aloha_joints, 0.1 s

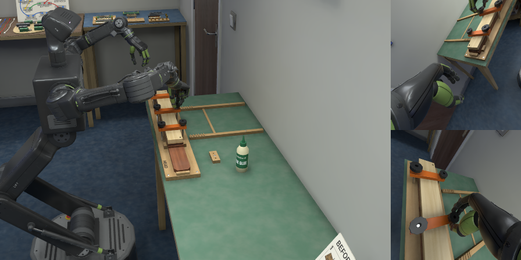R joints 112 29 -108 101 93 -45 23, 494 -3 107, 0 -1 -100, 63 78 0, 24, tips 13 27 124, 24 67 125, 6 66 125, -10 43 56, -22 42 51. L joints 144 99 -118 107 105 -82 -22, 370 437 151, 0 0 -100, -82 58 0, 37, tips 15 -21 124, 23 -73 125, 6 -73 125, -10 -40 66, -22 -39 60. Torso joints 339. Base. Camera 235 -1685 916, 17 86 -48, 98 -20 0
[2.518, 1.719, -2.067, 1.866, 1.834, -1.438, -0.389, 0.39, 0.015, -0.021, 0.124, 0.023, -0.073, 0.125, 0.006, -0.073, 0.125, -0.010, -0.040, 0.066, -0.022, -0.039, 0.060, 1.947, 0.499, -1.877, 1.755, 1.629, -0.793, 0.407, 0.25, 0.013, 0.027, 0.124, 0.024, 0.067, 0.125, 0.006, 0.066, 0.125, -0.010, 0.043, 0.056, -0.022, 0.042, 0.051, 0.339, 0.000, 0.000, 0.000]

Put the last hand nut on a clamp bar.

[2.518, 1.718, -2.067, 1.866, 1.834, -1.438, -0.388, 0.38, 0.015, -0.021, 0.124, 0.023, -0.073, 0.125, 0.006, -0.073, 0.125, -0.010, -0.040, 0.066, -0.021, -0.039, 0.060, 1.994, 0.447, -1.909, 1.839, 1.363, -0.918, 0.992, 0.10, 0.018, 0.040, 0.121, 0.023, 0.060, 0.123, 0.006, 0.061, 0.123, -0.011, 0.042, 0.056, -0.021, 0.041, 0.051, 0.339, 0.000, 0.000, 0.000]
